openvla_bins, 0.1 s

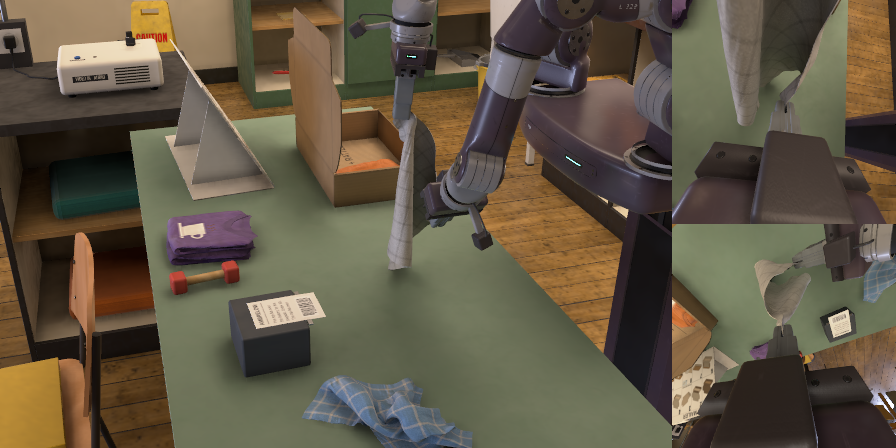R 112 -193 1391, -7 89 45, 1 45 -89, 2. L 177 -11 1424, -16 32 93, 97 -13 21, 2. Base. Camera 815, -1 -89 -47

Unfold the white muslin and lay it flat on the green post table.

129 127 131 128 138 133 1 129 127 124 124 129 127 0 128 128 128
